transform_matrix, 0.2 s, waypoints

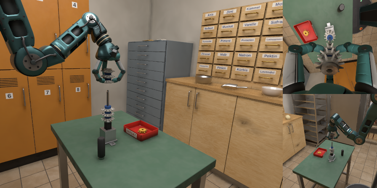R 421 -51 269, 0 -1 -100, -66 75 0, 36, tips 0 -26 137, 23 13 137, -23 13 137. Base. Camera 25 -658 391, 68 69 -23, 72 -69 4
matrix: -0.748 -0.663 -0.002 0.421 -0.663 0.748 -0.007 -0.051 0.006 -0.004 -1.000 0.269; gripper: 0.036; thumb: 0.000 -0.026 0.137; index: 0.023 0.013 0.137; middle: -0.023 0.013 0.137
base: 0.000 0.000 0.000

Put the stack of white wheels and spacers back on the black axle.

matrix: -0.748 -0.663 -0.002 0.421 -0.663 0.748 -0.007 -0.051 0.006 -0.004 -1.000 0.245; gripper: 0.020; thumb: 0.000 -0.015 0.131; index: 0.010 0.005 0.129; middle: -0.010 0.005 0.129
